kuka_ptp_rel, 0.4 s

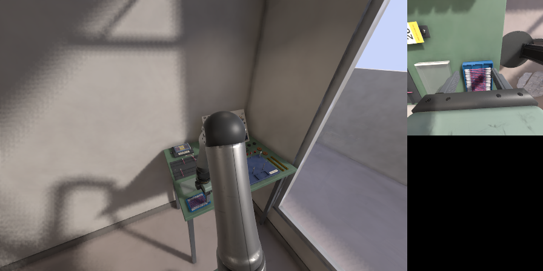R joints 11 27 -1 124 1 29 76, 443 -83 38, 0 0 -100, -100 -4 0, 75. Torso joints 535. Base. Camera 14 113 718, 77 -35 -53, -41 -91 0

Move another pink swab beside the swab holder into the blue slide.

PTP_REL {A1 -0.69, A2 6.68, A3 2.25, A4 -16.01, A5 -8.37, A6 10.07, A7 -13.91}
GRIP(21.0)
